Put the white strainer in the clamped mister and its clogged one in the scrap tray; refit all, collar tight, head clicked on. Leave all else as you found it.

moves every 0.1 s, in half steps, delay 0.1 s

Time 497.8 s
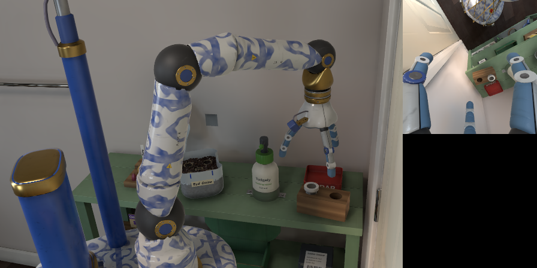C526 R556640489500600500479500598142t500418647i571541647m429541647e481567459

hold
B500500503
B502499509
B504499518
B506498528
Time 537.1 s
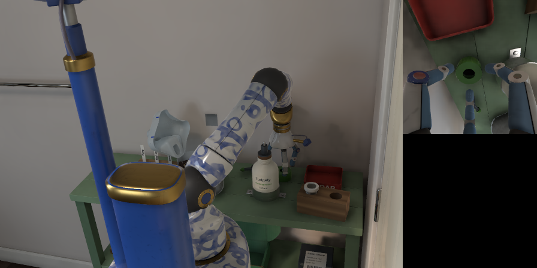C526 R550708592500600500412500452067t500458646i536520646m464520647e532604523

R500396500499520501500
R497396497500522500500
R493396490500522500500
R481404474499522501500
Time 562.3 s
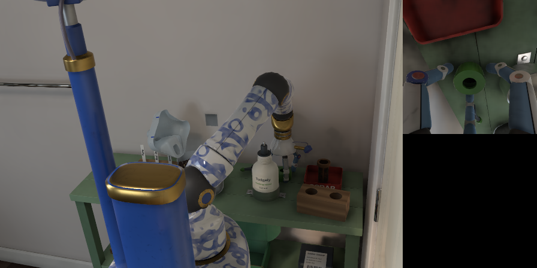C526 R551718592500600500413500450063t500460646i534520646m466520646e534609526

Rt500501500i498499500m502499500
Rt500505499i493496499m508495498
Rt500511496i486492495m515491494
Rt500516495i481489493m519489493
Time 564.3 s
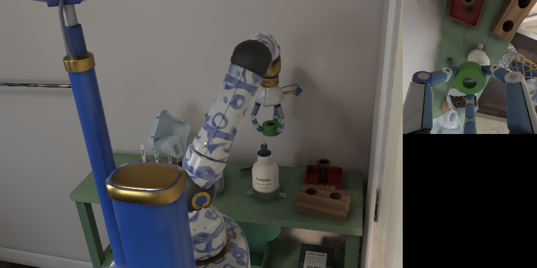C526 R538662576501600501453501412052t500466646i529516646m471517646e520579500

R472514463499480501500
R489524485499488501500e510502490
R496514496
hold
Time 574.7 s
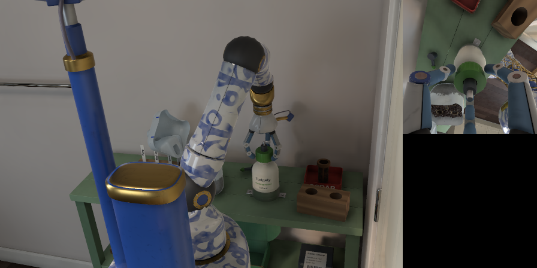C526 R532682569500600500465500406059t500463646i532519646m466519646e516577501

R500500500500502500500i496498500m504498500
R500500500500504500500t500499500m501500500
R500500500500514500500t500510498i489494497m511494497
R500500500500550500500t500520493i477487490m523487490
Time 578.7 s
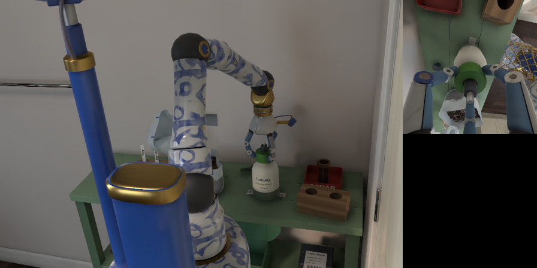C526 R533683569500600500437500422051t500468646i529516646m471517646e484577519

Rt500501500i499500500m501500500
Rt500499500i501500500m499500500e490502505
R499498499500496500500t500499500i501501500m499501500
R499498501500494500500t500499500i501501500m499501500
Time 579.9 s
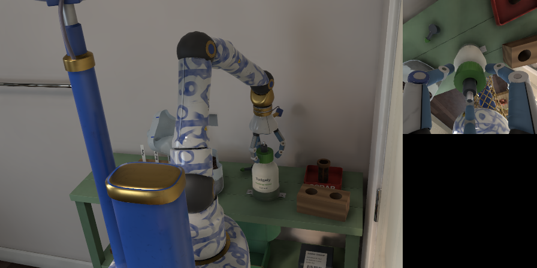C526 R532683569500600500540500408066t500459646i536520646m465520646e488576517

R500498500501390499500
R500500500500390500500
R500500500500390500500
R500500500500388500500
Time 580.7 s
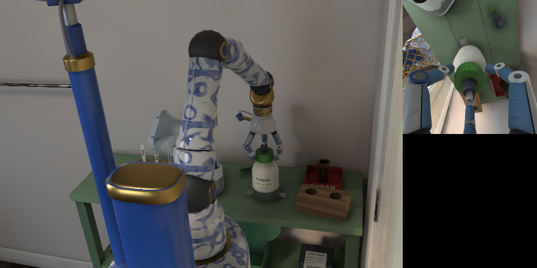C526 R532683569500600501589500546066t500459646i536520646m465520646e496574512

R500500500499390499500
R500500500500390500500
R500500500500390500500
R500500500500388500500
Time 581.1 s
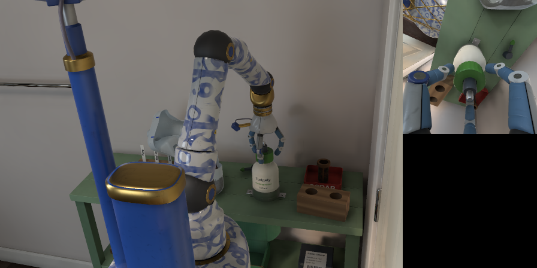C526 R532683569500600501528500596066t500459646i536520646m465520646e499574510

R500500500499388499500
R500500500500390500500
R500500500500390500500
R500500500499390499500
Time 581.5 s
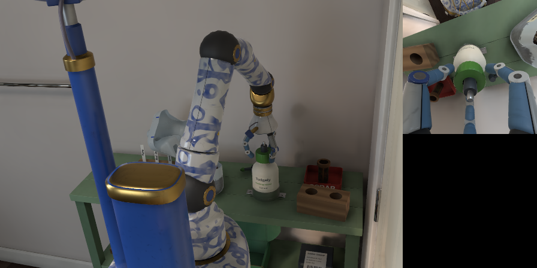C526 R532683569500600501448499586066t500459646i536520646m465520646e502574508

R500500500499390499500
R500500500500388500500
R500498500500390500500e526504486
R500498500500390500500
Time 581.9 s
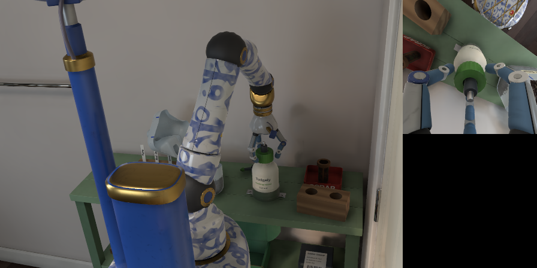C526 R532683569500600500402500520066t500459646i536520646m465520646e506575506

R501500499500390500500
R500502500500388500500
R500500500500388500500
R500500500500390500500
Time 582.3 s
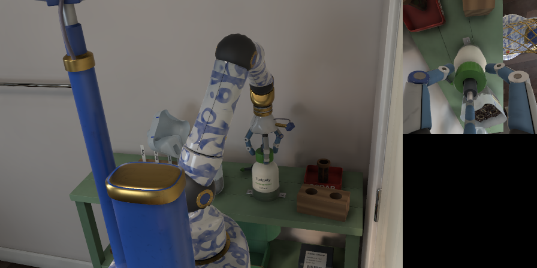C526 R532683569500600500418500442066t500459646i536520646m465520646e512576504

R500500500500398500500
R500500500500436500500e521508489
hold
R500500500500496500500
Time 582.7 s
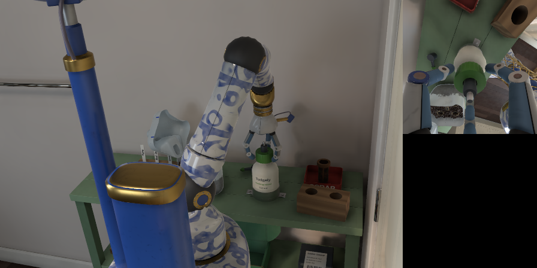C526 R532683569500600500465500406066t500459646i536520646m465520646e516578501

hold
hold
R500498500500502500500t500502500i498499500m502499500
Rt500504500i496498500m504498500e507502495
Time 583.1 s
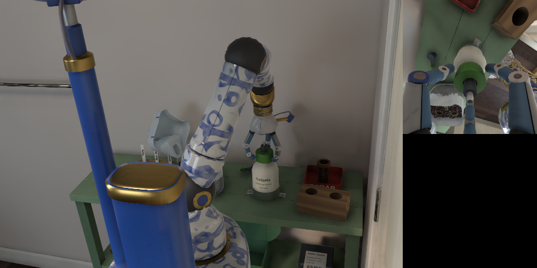C526 R532683569500600500465500406066t500459646i536520646m465520646e517578501

R500500500500502500500t500504500
R501500499500502500500t500504500i496498500m504498500e510504495
R500500500500504500500t500504500i496498500m504498500e507502495
R500500500500514500500t500504500i496498500m503498500
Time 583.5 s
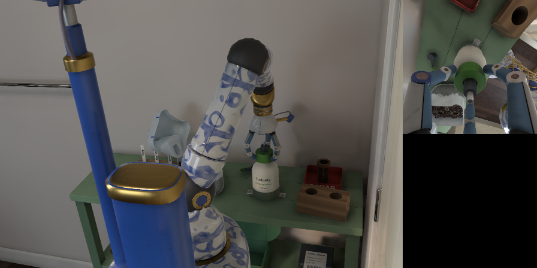C526 R532683569500600500464500407057t500464646i532518646m469518646e518578500

R500500500500550500500t500504499i495497499m505497499
R500500500500588500500t500513496i483490494m517489494
R500500500500608500500t500522491i471484486m528483486
R500500500500612500500t500525490i468482484m531481484
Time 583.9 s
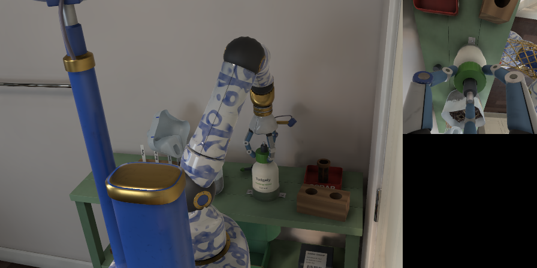C526 R532683569500600500420500440052t500467646i530517646m471518646e515577502

R500498500500612500500i469483484
R500498500500614500500
R500498500500614500500
R500498500500612500500
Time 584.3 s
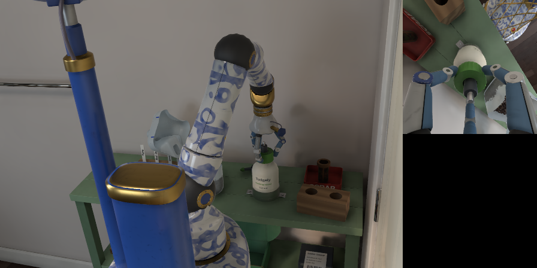C526 R532683569500600500400500509051t500467646i529517646m471517646e511576504

R500498500500612500500
R500498500500612500500
R500498500500612500500
R500498500500612500500
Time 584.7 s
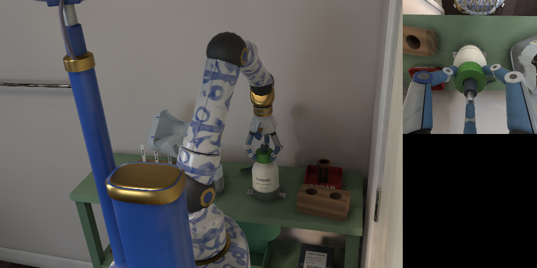C526 R532683569500600500439500580051t500467646i529517646m472517646e506575506

R500498500500614500500
R500498500500612500500
R500498500500612500500
R500498500500612500500
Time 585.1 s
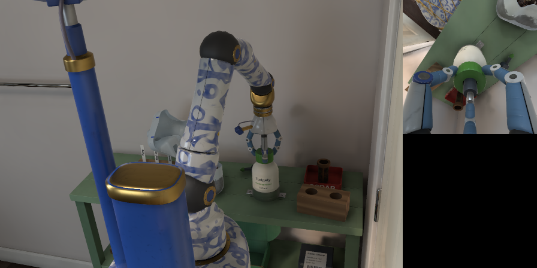C526 R532683569500600500518500598051t500467646i529517646m472517646e502575508

R500498500500612500500
R500498500500612500500
R500498500500614500500
R500498500500614500500
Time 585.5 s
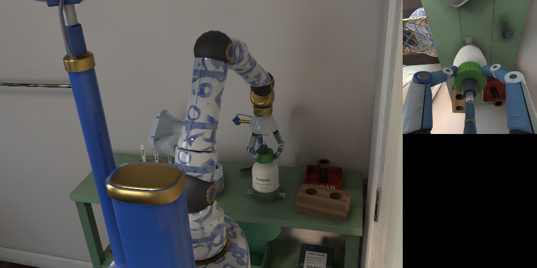C526 R532683569499600500585501553051t500467646i529517646m472517646e499575511

R500498500500612500500
R500498500500612500500
R500498500500612500500
R500498500500612500500
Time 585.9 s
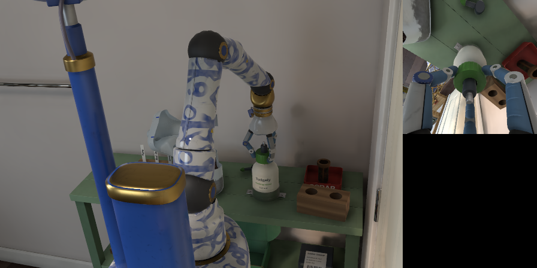C526 R532684569499600500596501472051t500467646i529517646m471517646e495575513

R500498500500612500500
R500498500500612500500
R500498500500612500500
R500498500500604500500m529481485
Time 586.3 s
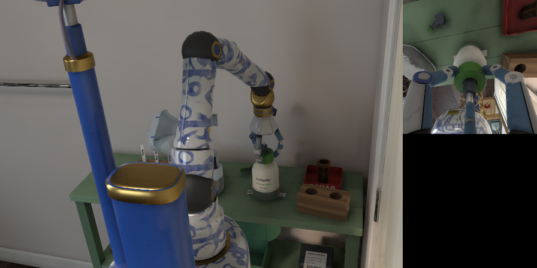C526 R532684569500600500544500410051t500467646i529517646m471517646e491575515

R500498500500566500500
R500498500500526500500
hold
hold
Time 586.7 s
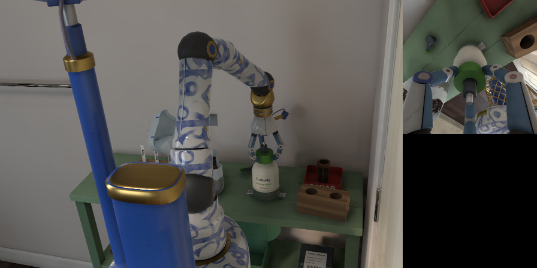C526 R532684569500600500505500400051t500467646i529517646m471517646e489576517

hold
hold
R500496500
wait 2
R500496500500524500500
R500496500500548500500
R500496500500558500500
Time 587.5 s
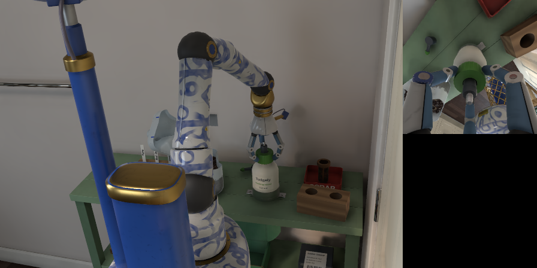C526 R532684569500600500499500400051t500467646i529517646m471517646e488576517

R500496500500556500500
R500496500500534500500
Ri467485484m527479485
R500496500500504500500
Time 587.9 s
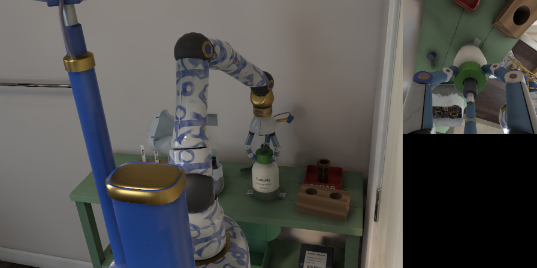C526 R532684569500600500464500407051t500467646i531515646m473519646e486577519

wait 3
Ri466487483m526478485
hold
R500494500
hold
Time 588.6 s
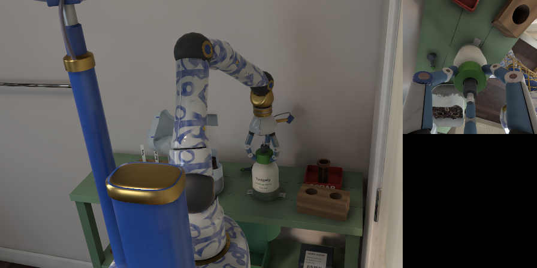C526 R532684569500600500464500407051t500467646i530516646m473518646e486577519

Rm525477485
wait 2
Rt500512496i481493494m514488494
Rt500501500i500499500m501500500
R500494500t500499500i501500500m499500500
R501494499t500499500i501501500m499500500
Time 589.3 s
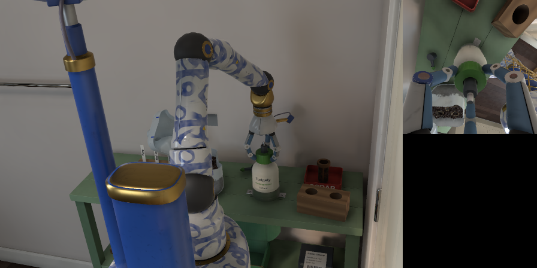C526 R532683569500600500463500407055t500465646i533516647m471520646e486576518

R501494499t500498500i500501500m499500500
R500490500500496500500t500498500i501501500m498501500
R500474500500480500500t500495500i503503500m495502500
R499454499500462500500i503503500m494502500
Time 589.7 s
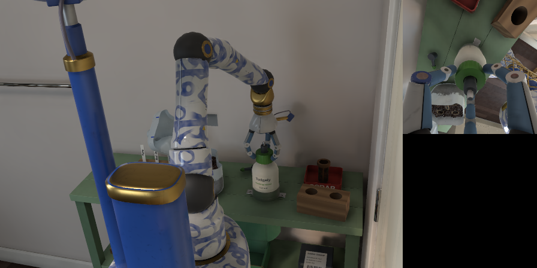C526 R532681569500600500466500406058t500463646i533517647m469520647e486576518

R500432497500442500500m496501500
R501416499500428500500m498500500
R500408503500414500500i501501500
R498414509500406500500
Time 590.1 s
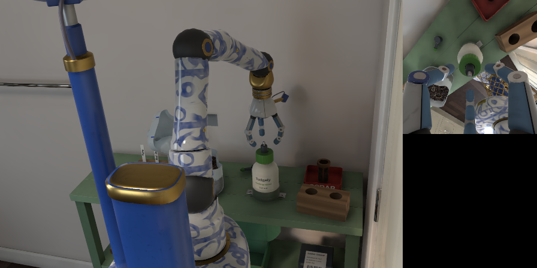C526 R532666569500600500511500401066t500459646i535520647m465521647e486572510

R497442521500400500500
R494476536500398500500
R492514550499396499500
R491540560499396499500
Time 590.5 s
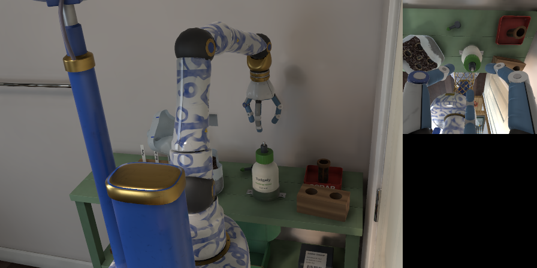C526 R531656575500600501575500434066t500459646i536520647m465521647e488571508

R488564566500400500500
R487578570500402500500
R487584570500404500500
R487586570501406501500
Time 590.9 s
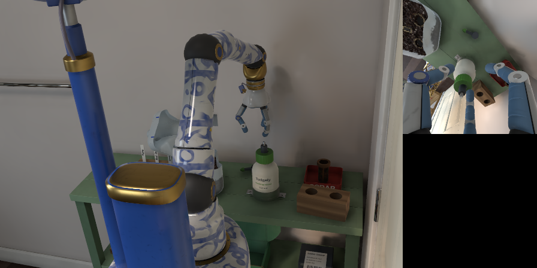C526 R529670589500600499600500503066t500459646i536521647m465521647e492578520

R490590564503404500500
R491592557503404500500
R492594544503406500500
R494594533503412500500
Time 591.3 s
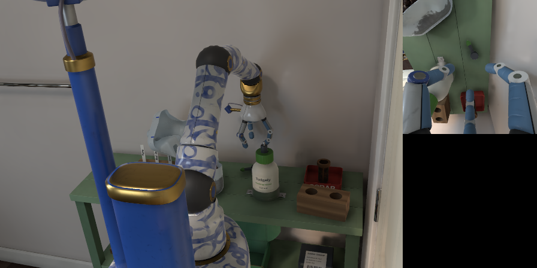C526 R527689602500600499574501567066t500459646i536521647m465521647e498590533

R498576520501428499500
R500554508501450499500
R499526501503476500500
R499508499
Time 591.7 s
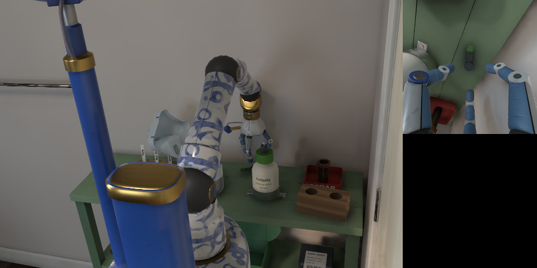C526 R526704605500600500536500593066t500459646i536521647m465521647e504599539

R500500500500500500500
hold
hold
R500498500
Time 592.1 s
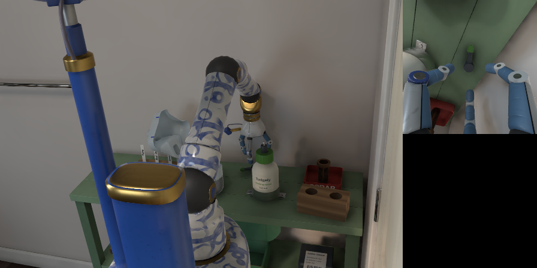C526 R526704605500600500536500593066t500459646i536521647m465521647e504599539

hold
R500500500
hold
hold
R500500500
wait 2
R500516500t500504500i496498500m504497500
R499534499
R500546497t500504500i496498500m504497500
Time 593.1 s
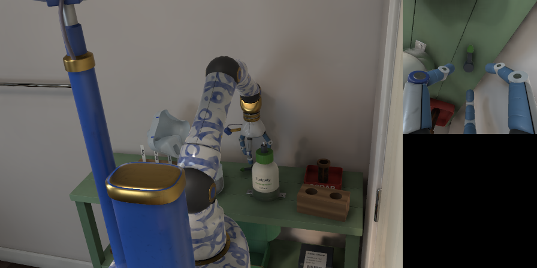C526 R526706605500600500536500593065t500460646i535520647m465521647e504600540

R500550497t500504500i496498500m504498500
R501544499t500506499i491495498m508495498
R500534500t500501500i498499500m502499500
R500518500t500505499i492495498m508496498
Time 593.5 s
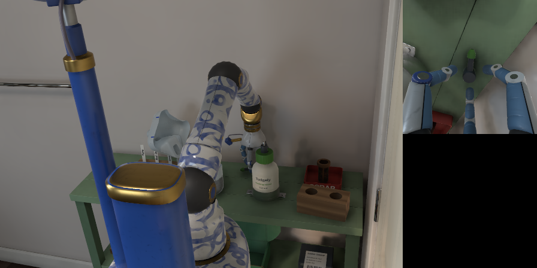C526 R526716605500600500536500593052t500466646i529517646m471517646e505605542

Rt500499501i502501501m498501501
hold
hold
Rt500502500i498499500m502499500
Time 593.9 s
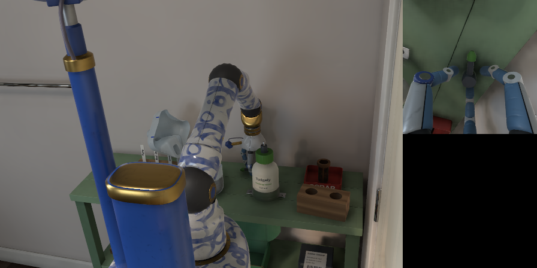C526 R526718605500600500536500593048t500467646i527516646m473516646e505606543

Rt500508500i492495500m508495500
Rt500512500i490494500m510494500
Rt500512500i490494500m510494500
Rt500507500i495497500m505498500
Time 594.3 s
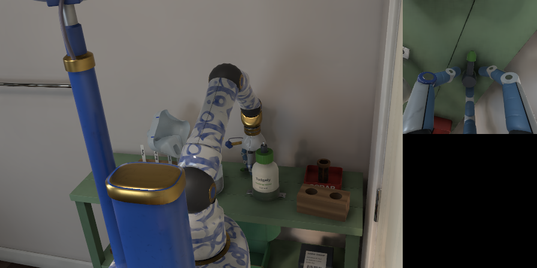C526 R526718605500600500536500593036t500474647i522513647m478513647e505606543

Rt500505498i493496497m507496497
Rt500508495i488493493m513492493
Rt500509495i487493493m513491493
R500496500500498500500t500510495i487493493m514491492
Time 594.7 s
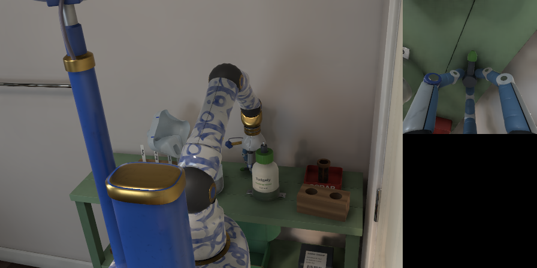C526 R526718605500600500536500593023t500480646i516509646m483510646e505606543

R500478500500494500500t500510496m514492493
R501454499500488500500i488493494
R500428497500476500500
R500408494500464500500
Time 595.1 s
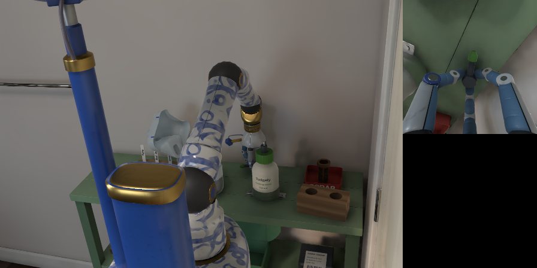C526 R526714605500600500531500595022t500480645i516509645m483510646e505604541

R502400486500458500500t500511495i487493493m514491492
R505398474500454500500t500513495i485492492m516490491
R505404459497452500500t500514493i483490490m519489489
R509410446497454500500t500515493i482490490m520488489
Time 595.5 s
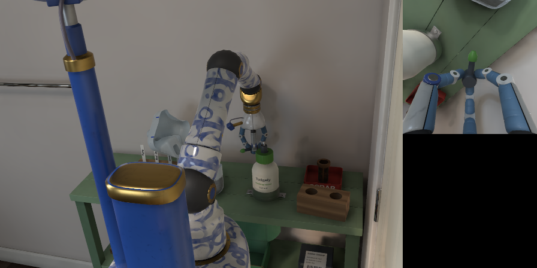C526 R527693602500600501502499600022t500480645i516509645m483509646e505592532

R512416434499454501500
R513422427499454501500
R513428424499456499500
R512432422499456499500
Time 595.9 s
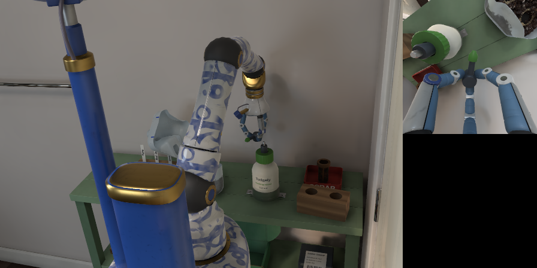C526 R529675589500600501468499595022t500481645i516509645m484509646e504580518

R512440419497452500500
R514454423499448501500
R509488446499456501500
R505518472497468500500
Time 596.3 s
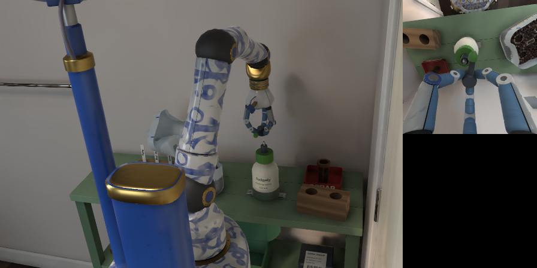C526 R531662573500600501437499578022t500481645i516509645m484509646e500571502

R502520491497482500500
R501508499t500509496i489493495m513491493
hold
Ri488493494
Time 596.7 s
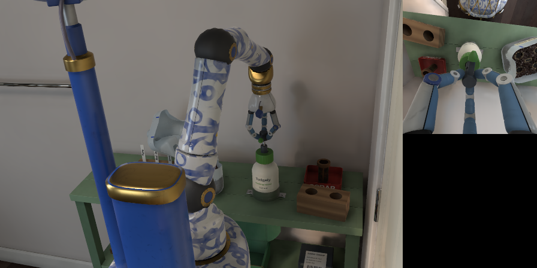C526 R532665569500600500426500567022t500481645i516509645m483509646e500571500

Rt500510496
hold
R500504500
R500512503
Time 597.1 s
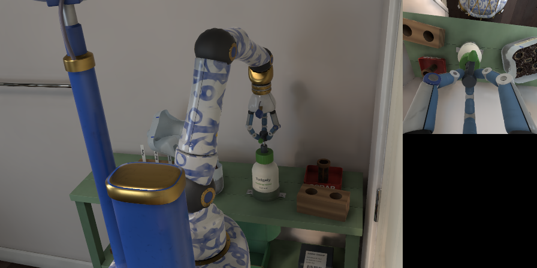C526 R532665569500600500426500567022t500480646i516509646m483509646e500571500

R500516503
R499518501
R500514500
R500506500
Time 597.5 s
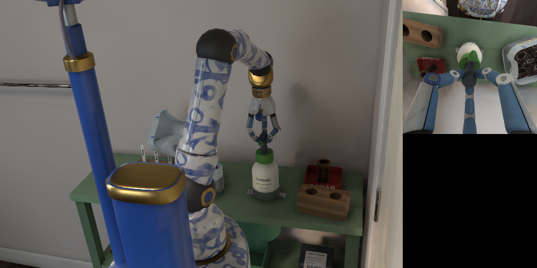C526 R532668569500600500426500567022t500480646i516509645m483509646e501571502

Rt500512494i487492493m515490491
Rt500514494i485491492m517489490
Rt500516492i483490490m519488488
R500506500t500524486i473484480m529483478
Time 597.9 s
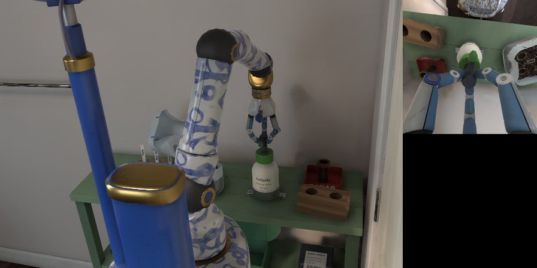C526 R532668569500600500426500567022t500480646i516508645m483509646e501571502

R500514500t500532479i464479470m537478467
R500520500t500532479i464479469m537478466
R500524500m536478467
R500528500
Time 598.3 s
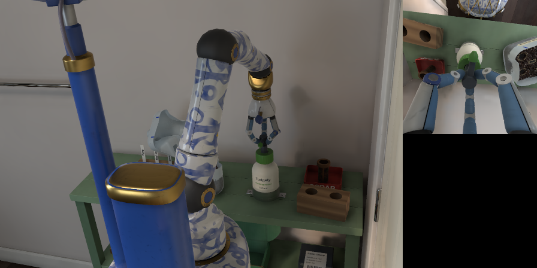C526 R532670569500600500426500567019t500482644i515509644m485509644e501572502

R501532501i464479468m537479468
R501534501
R500528500
hold
